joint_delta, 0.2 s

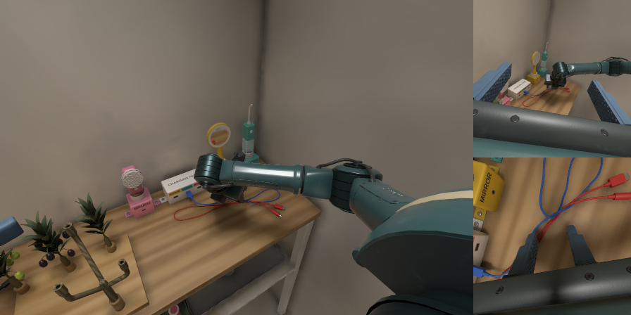R joints 52 39 -67 90 -147 96 106, 528 -302 66, 24 -44 -86, -87 -49 0, 42. L joints 18 28 2 137 -96 65 -20, 396 99 392, 43 -90 -7, -90 -43 -4, 110. Torso joints 492. Base. Head -32 37. Camera 103 -46 585, 68 -43 -60, -53 -85 0

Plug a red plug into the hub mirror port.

R533499470441548524606500 L497500500500500499497500 T501 B500500500
